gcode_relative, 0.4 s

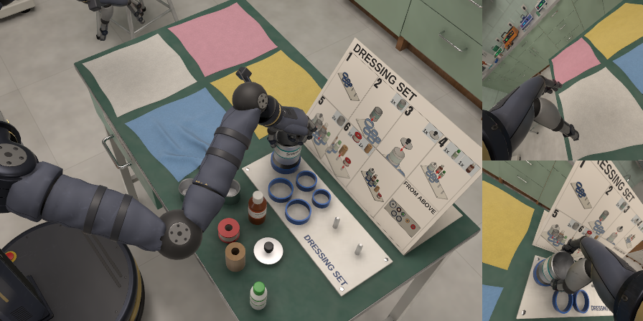R 649 -363 919, 0 0 -100, 94 -34 0, 59, tips 15 11 124, 24 84 125, 6 84 125, -10 43 56, -22 42 51. L 512 173 977, 0 0 -100, -100 0 0, 96, tips 15 12 123, 21 -106 124, 4 -106 125, -13 -107 122, -28 -104 102. Base. Camera 99 -890 1895, 35 46 -82, 79 -61 0

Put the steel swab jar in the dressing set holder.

T1 G91 G1 X-0.3 Y0.0 Z-14.5 A0.0 B0.0 C0.0 S43.9
